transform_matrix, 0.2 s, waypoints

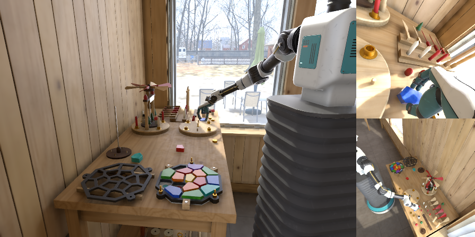R 230 -781 28, 0 0 -100, 66 -75 0, 33, tips 15 20 125, 24 66 126, 6 70 126, -10 40 66, -21 39 60. Base. Camera 629 714 489, -14 -95 -29, -99 15 0
matrix: 0.748 0.663 -0.003 0.230 0.663 -0.748 0.002 -0.781 0.000 -0.003 -1.000 0.028; gripper: 0.033; thumb: 0.015 0.020 0.125; index: 0.024 0.066 0.126; middle: 0.006 0.070 0.126; ring: -0.010 0.040 0.066; little: -0.021 0.039 0.060
base: 0.000 0.000 0.000

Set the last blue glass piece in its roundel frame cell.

matrix: 0.748 0.663 -0.003 0.230 0.663 -0.748 0.002 -0.781 -0.001 -0.004 -1.000 0.028; gripper: 0.016; thumb: 0.016 0.036 0.121; index: 0.023 0.062 0.124; middle: 0.006 0.062 0.123; ring: -0.010 0.040 0.063; little: -0.020 0.039 0.057
